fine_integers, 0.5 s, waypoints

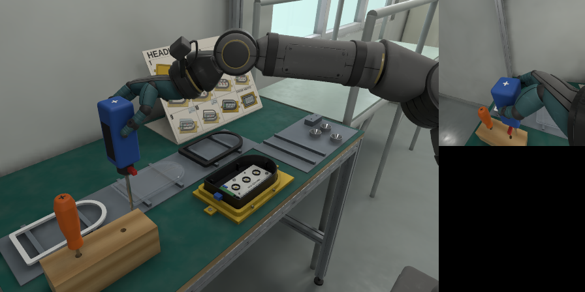R 579 263 278, 2 78 -62, 100 -2 0, 35, tips 12 14 105, 20 62 105, 5 63 105. Base. Camera 154 481 507, 59 -63 -51, -73 -69 1
57857,26301,27800,-17081,-16695,-8247,3541,1214,1442,10461,2034,6231,10519,507,6256,10495,0,0,0

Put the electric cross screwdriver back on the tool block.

57926,28916,26140,-17041,-16747,-8216,2066,1712,5398,8917,1807,4374,10040,493,4205,9676,-6,17,0
